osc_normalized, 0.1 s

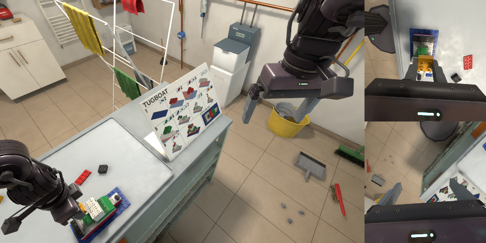R 386 -217 424, 0 0 -100, 0 100 0, 110. L 287 314 129, 0 0 -100, 73 68 0, 30. Base. Camera 131 -2 704, 66 -3 -75, -4 -100 0

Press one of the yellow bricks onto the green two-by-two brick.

[0.000, 0.000, 0.000, 0.000, 0.000, 0.000, -1.00, -0.012, -0.003, -0.015, 0.000, 0.000, 0.000, 0.99, 0.000, 0.000, 0.000]
